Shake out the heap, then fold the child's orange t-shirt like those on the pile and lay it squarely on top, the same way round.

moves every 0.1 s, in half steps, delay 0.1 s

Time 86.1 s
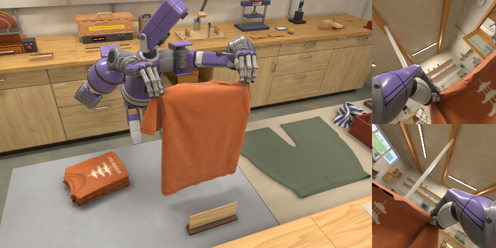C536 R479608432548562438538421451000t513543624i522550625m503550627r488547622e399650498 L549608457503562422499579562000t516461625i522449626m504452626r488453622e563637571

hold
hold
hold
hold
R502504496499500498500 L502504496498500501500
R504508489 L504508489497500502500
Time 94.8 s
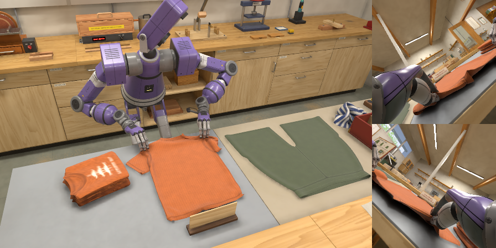C536 R452726505543571444544430444000t513544623i522554626m503555626r487555623e354711579 L523726530502571430497570571000t515459624i520446626m504447625r487445622e564679635

R500498503i499511499 L500496503t500515501i500487499r501494499
R496498505500504500500t500494500i500503499m500502499 L499498506t500505500i500497499m500496500
R495498509500506500500t499500500i500498499 L499498511502500499500
R495498514500506500500 L498498514t500499500i500502500
R495498514500506500500t500501500i500499500 L498498514502498499500t500499500m500501500
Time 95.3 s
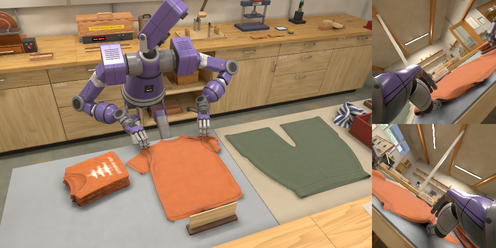C536 R452725506542571443541429443027t515525624i521568625m504568625r488568622e355712584 L523725532502571430498570571028t515475624i521432625m504432625r488432622e565676636

R497498510500508500500 L499498511
R501498504502510499500 L499498506503496500500
R508494501501514502500 L500494497503494500500
R515492496501516502500 L498490491503492500500
R519490493501516502500 L500488487503492500500
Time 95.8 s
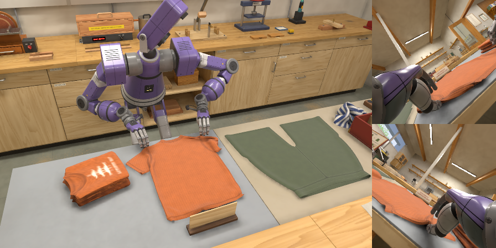C536 R452724508537571440537430439026t515526624i521568625m504568625r488568622e360714588 L523724534505573431496569572026t515474624i521432625m504433625r488432622e565676636

R521488488503516500500 L501486484504492502500
R519488485504514502500 L505488481506492501500
R517488479507510502500 L507488477508492501500
R517490469511504504500e527520444 L511490469511492501500
R518492461512500506500e524516426 L513492462512494503500
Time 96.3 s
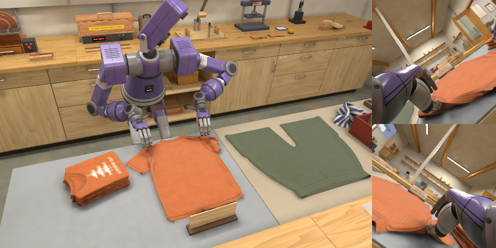C536 R457721504527574439529433432026t515526624i521568625m504568625r488568622e373723583 L524721528510577436489564576026t515474624i521432625m504433625r488432622e564681633

R519492453512500506500 L517492454515494503500
R519492450512500506500 L522492450515494503500
R521490448513500507500 L522490450514494502500
R519490450515500506500 L522490453512494503500
R517486454514500505500 L520490457512494503500
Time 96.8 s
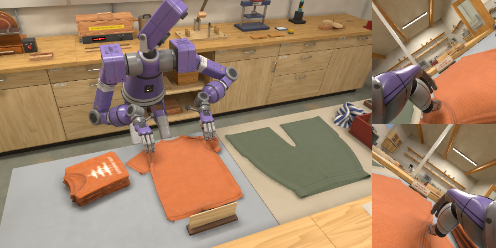C536 R462720491522583448533444424026t515526624i521568625m504568625r488568622e383726563 L529719516511584448483554583026t515474624i521432625m504433625r488432622e564687622

R515486458512498506500 L517488464515494503500
R511480461515496509500 L521482471518496504500
R503476465517494509500e517480424 L525476480519498505500
R495468464520492510500e512472420 L533468484519500505500
R485458461520490510500 L539458488522500506500
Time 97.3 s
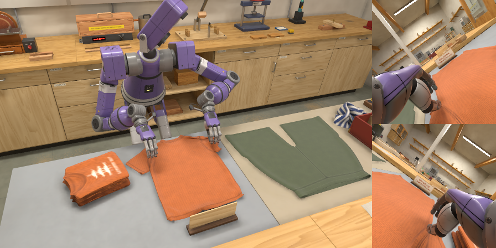C536 R464716482518590460538456419026t515526624i521567625m504568625r488568622e389724549 L534716509510591460478541589026t515474624i521432625m504433625r488432622e566687613

R479452460520490510500 L545452493522498506500
R476452463520492510500 L548450496522498506500
R476450468519492511500 L546450500521498507500
R474448472519490511500 L545448503521500507500
R474448480517490509500 L539450508519502505500
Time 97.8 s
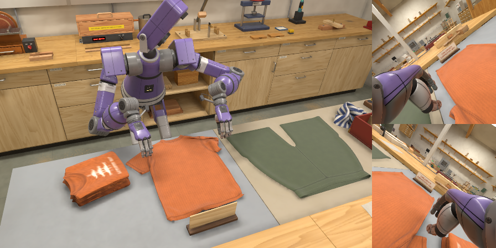C536 R458702472511597480549477416026t515526624i521567625m504568625r488568622e392711526 L547702508505598481475520595026t515474624i521432625m504433625r488432622e571675607

R475450487515490509500 L534450512515504503500
R474450490512490509500 L534450514510504503500
R474450490509490508500e488450459 L533450517510506503500
R474448492508490507500e471438456 L532448518510506503500
R474446495511490507500e461428459 L530448520510506503500e506472501
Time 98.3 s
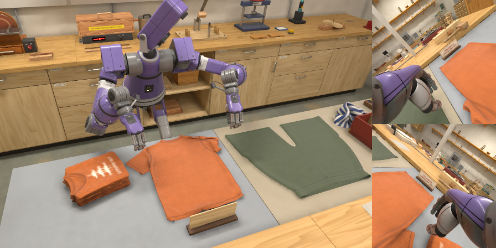C536 R451690469506599492557490419026t515526624i521567625m504568625r488568622e392701516 L556690511502600492479508597026t515474624i521432625m504433625r488432622e572669606

R470446498511492507500e459424463 L531446524511506501500
R473448501509492505500e464432473 L530448525508506501500
R483468501e478456484 L515468516506504501500
R493488501503498500500 L505488506
hold
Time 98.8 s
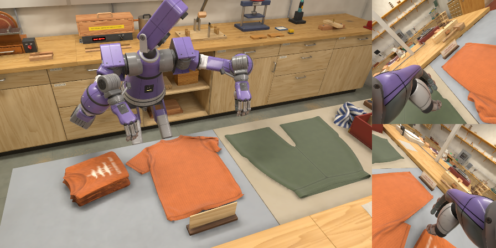C536 R444677469501600499564499423026t515526624i521567625m504568625r488568622e382684508 L563677517500600500484500599026t515474624i521432625m504433625r488432622e573663606

hold
B501500500
B509503500
R502500499 B522507500
B537512500
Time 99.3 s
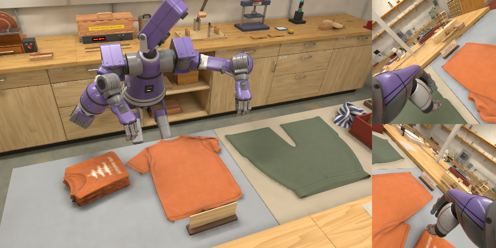C536 R445677468501600500564499423026t515526624i521567625m504568625r488568622e383684507 L563677516501600500484500599026t515474624i521432625m504433625r488432622e574663605

R507504492501500502500 B548516500
B552518499
B550517499
B544515500
B531511500
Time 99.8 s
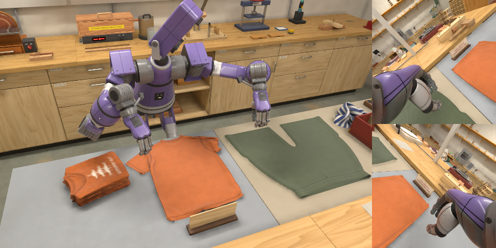C536 R464678444500600500564500423026t515526624i521567625m504568625r488568622e401684483 L582678492500600500484500599026t515474624i521432625m504433625r488432622e593663581

B517505500
hold
hold
hold
hold
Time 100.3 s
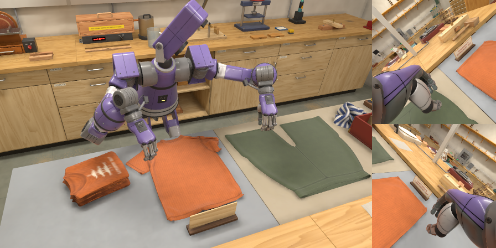C536 R466677441500600500564500423026t515526624i521567625m504568625r488568622e404684479 L584677489501600500484500599026t515474624i521432625m504433625r488432622e595663577

hold
hold
hold
R513500513500494500500t500496500i500504500m500504500r500504500e496494498 L497502490498506501500t500503500i500497500m500497500r500497499
R528502526500488500500t500491500i500509500m500509500r500509500e492486496 L494506479497510500500
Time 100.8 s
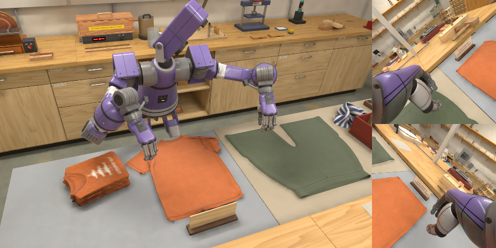C536 R466678441500600500564500423027t515526624i521568625m504568625r488568622e404684480 L584677489500600500484500599026t515474624i521432625m504433625r488432622e595663577

R536504533500484500500t500491500i500509500m500509500r500509500e492484496 L493510475497514500500r500498500
R539506538500482500500e496484495 L491510472496516501500
R544506544500482500500e495480494 L488512469496518501500
R545508546500480500500e504486492 L490514467496518501500
R548510549502478499500e519500493 L490514465496518501500
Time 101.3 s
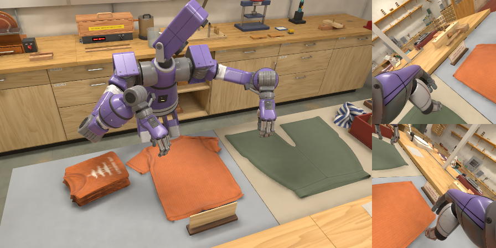C536 R478679452500600500576500435046t515517624i521577625m504577625r488578622e403679478 L582680480499600497500503600032t515477624i521429625m504430625r488429622e594667571

R553512555502476499500 L488516461494520499500
R556512556500476500500 L486518463493522501500
R557516557500474500500 L486520463494524502500
R556518560500474500500 L485522461494524502500
R559520563500472500500 L484524459493524501500
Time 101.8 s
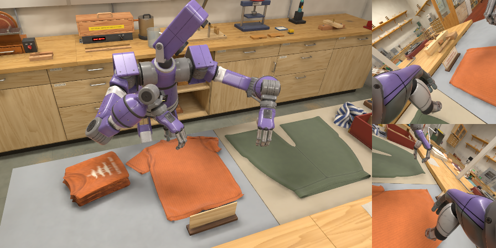C536 R491683466500600500588500452046t515517624i521577625m504577625r488578622e411681476 L578685471497600493518508598032t515477624i521429625m504430625r488429622e592671564

R559520563502472499500 L483526462494524499500
R557520564502472499500 L485526464494526499500
R559522566500472500500 L482526463493526501500
R557524564499472498500 L482528463496524501500
R557526567502474499500 L482530463498524501500
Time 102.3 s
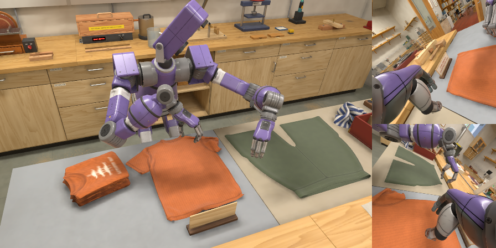C536 R509689484500600500598500479046t515517624i521577625m504577625r488578622e427686477 L573693460494599488542513590032t515477624i521429625m504430625r488429622e588677553

R557528567502478499500 L482530463498524501500
R556530566500480500500 L480532465497524500500
R553530565500478500500 L481534469499524498500
R552534564500478500500e539500508 L481534469500524500500
R550534562500480497500e534494504 L482534471500522500500
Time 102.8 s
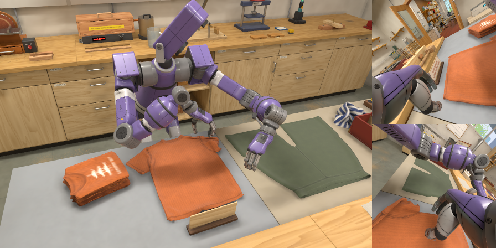C536 R522696500499600500600501498046t515517624i521577625m504577625r488578622e439689479 L568700452491599489560514579032t515477624i521429625m504430625r488429622e583679544

R545534559500482497500 L484534472500520500500
R544534557500482500500 L483534475500520500500
R542534554500482500500 L483532475499520498500
R538534549502484499500 L486532478499518498500
R534532547502486499500 L485528481500516500500
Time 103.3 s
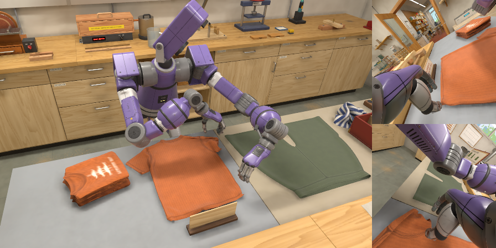C536 R534705515500600500599500515046t515517624i521577625m504577625r488578622e449690483 L564710445489599491574514566032t515477624i521429625m504430625r488429622e575679534

R530528542500488500500 L487526483500514500500
R528526539500488500500 L488526484500512500500
R522522531500490500500 L490520487502510499500
R515514519499494498500 L494512492
L499504496499502498500
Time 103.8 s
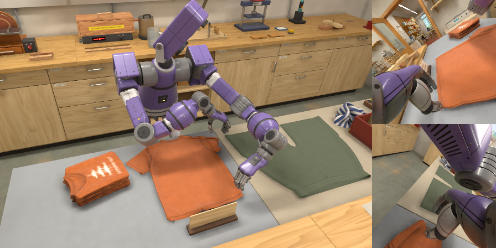C536 R542712525499600500597501525046t515517624i521577625m504577625r488578622e457693488 L560716441488599493581514557032t515477624i521429625m504430625r488429622e569677525

hold
L500500500
R500502500t500503500i500497500m500497500r500497500
R498512501t500505500m500499500r500495500 L498510501502500499500
R497524502t501519497i500490499m500495499r500496500 L498520501504500495500
R496534501503498500500t500501500i500499500m500499500 L497526500505500494500
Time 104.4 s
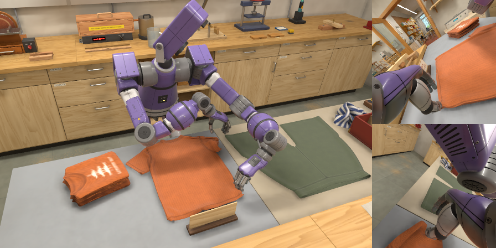C536 R542714526500600500597500525040t515520624i521574625m504576625r488574622e457695489 L560718441489599493581513557032t515477624i521429625m504430625r488429622e568678525

R494542502t501512497i500492498m500495499 L497530500505498494500
R496544501t500492501i500502500m500499500 L498534501507498492500
R495544504 L498534501507498492500
R497538502m500501501 L499528498504500492500
R497530502 L497522500504500495500
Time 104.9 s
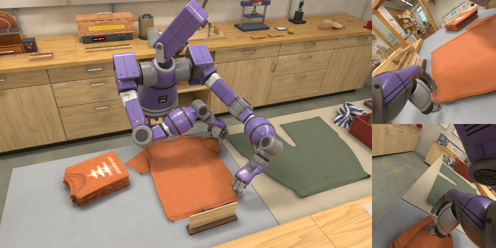C536 R541725526500600501597500526034t515522624i521572625m504572625r488574622e453700491 L560726441496600498581504558032t515477624i521429625m504430625r488429622e565679523

R498518501 L498514501
hold
hold
hold
R500500500 L500502500
R500504500 L500504500
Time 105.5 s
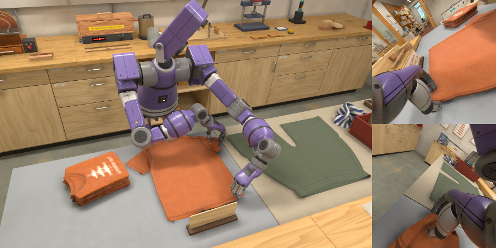C536 R541728527500600501597500526037t515521624i521572625m504573625r488574622e452701492 L560728441498600499581502558032t515477624i521429625m504430625r488429622e565680523

R500506500 L500506500
R500506500 L500506500
R500506500 L500506500
R500506500 L500504500
R500506500 L500506500
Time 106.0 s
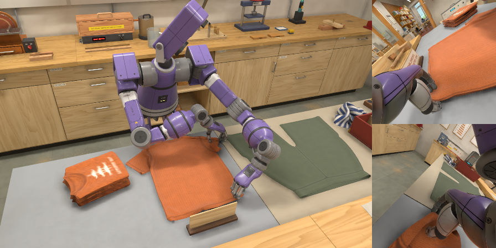C536 R541729527500600501597500526037t515521624i521572625m504573625r488574622e451702492 L560730441498600499581502558032t515477624i521430625m504430625r488429622e564680523

hold
R500506500t500500501 L500506500
hold
Rt500501501
L502506499502500499500i500500501
Lm500499500
hold
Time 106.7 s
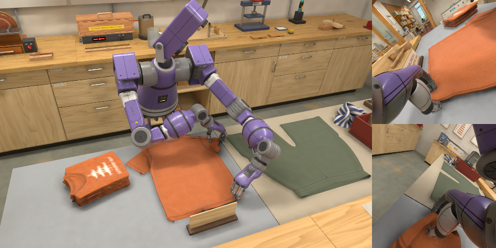C536 R541729527500600501597500526037t515521625i521572625m504573625r488574622e452702492 L560730441498600499581502558032t515477624i521430625m504430625r488429622e564680523

R499508498t500507500i500497501m500495500r500494500 L500506500t500495500i500504500m500504500r500505500
R496506498 L499506498i500506500
R493506498i500495500m500495500r500494500 L496506498r500506500
R493504498t500507500i500493500m500495500r500494500 L495506496t500496500i500506500m500504500r500506500
R493504498t500506500i500494500m500495500r500494500 Li500506499m500504500r500506500
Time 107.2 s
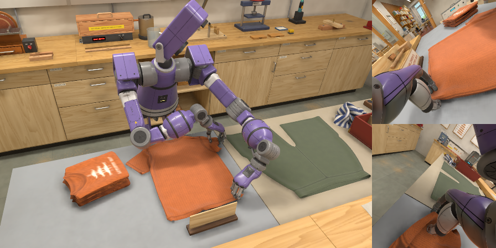C536 R539729526500600500597500526025t514527625i521567626m504567625r488566622e451702492 L559730440498600499581502558021t515472624i521436626m504435625r488436622e564680522

R495504496t501506500i500494500m500495500r500494500 L498506497t500496500i500506500m500504501r500506500
R495504496t501507500i500493500m500495500r500494500 L496506495t500496500i500505500m500504500r500506500
R493504498t500507499i500494500m500495500r500494500 L495506496t500496500i500504500m500504500r500506500
R493504498t500507500i500493500m500495500r500494500 L496506498t500496500i500505500m500504500r500506500
R493504498t500507499i500493499m500494499r500494499 L496506498t500496500i500505500m500504501r500506500
